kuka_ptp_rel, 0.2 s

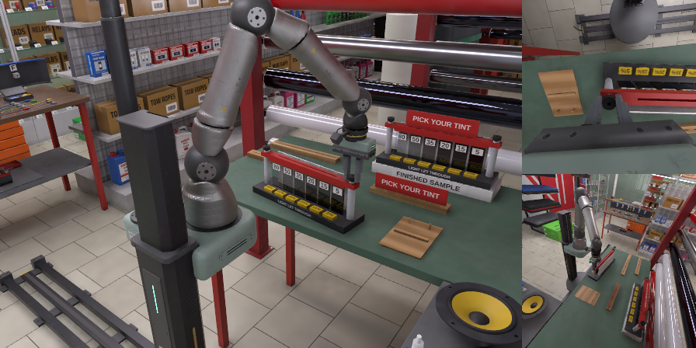R joints 46 15 9 121 -3 44 146, 366 -251 164, 0 0 -100, 1 100 0, 23. Torso joints 564. Base. Camera -654 -767 715, 69 58 -43, 63 -78 -4

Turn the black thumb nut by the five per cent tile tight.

PTP_REL {A1 0.04, A2 -0.04, A3 0.06, A4 0.06, A5 -0.07, A6 -0.08, A7 -0.02}
GRIP(35.1)
